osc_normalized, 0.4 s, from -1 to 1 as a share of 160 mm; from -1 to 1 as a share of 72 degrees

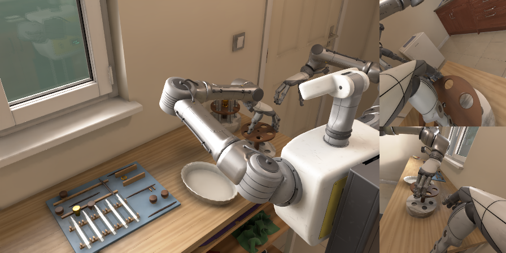R 559 -367 1025, -24 28 -93, 35 92 18, 104, tips 9 -10 133, 25 112 135, 6 113 135, -11 113 131. L 494 -154 980, 0 0 -100, 27 96 0, 103, tips 9 10 133, 25 -109 136, 6 -111 136, -11 -109 131. Base. Camera -424 741 1799, 73 -42 -54, -51 -86 -1

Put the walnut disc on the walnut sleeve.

[0.000, 0.000, 0.000, 0.000, 0.000, 0.000, -1.00, 0.000, 0.000, 0.000, 0.000, 0.000, 0.000, 0.000, 0.000, 0.000, 0.000, 0.000, 0.000, 0.003, -0.001, -0.041, 0.002, -0.006, 0.000, -0.71, 0.000, 0.000, 0.000, 0.000, 0.000, 0.000, 0.000, 0.000, 0.000, 0.000, 0.000, 0.000, 0.000, 0.000, 0.000]
